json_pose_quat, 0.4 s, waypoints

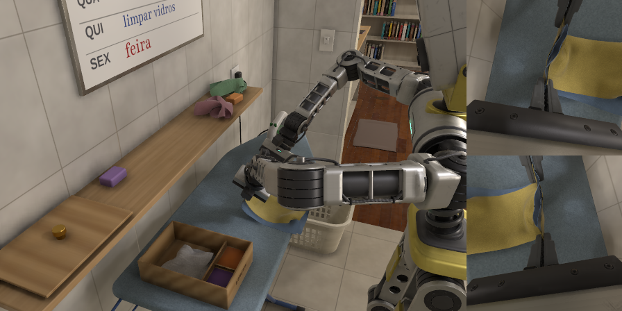R 511 -89 954, 40 49 -78, 90 -5 43, 2. L 524 29 961, 35 -46 -81, -90 5 -42, 3. Base. Camera 236 941 1653, 30 -81 -50, -94 -33 -2
{"right": {"position": [0.511, -0.089, 0.954], "rotation": [0.024, -0.645, -0.688, -0.332], "gripper": 0.002}, "left": {"position": [0.524, 0.029, 0.961], "rotation": [0.015, 0.617, -0.726, 0.304], "gripper": 0.003}, "base": [0.000, 0.000, 0.000]}

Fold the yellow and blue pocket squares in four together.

{"right": {"position": [0.486, -0.085, 0.953], "rotation": [0.007, -0.637, -0.689, -0.344], "gripper": 0.003}, "left": {"position": [0.501, 0.033, 0.958], "rotation": [-0.001, 0.610, -0.725, 0.321], "gripper": 0.004}}
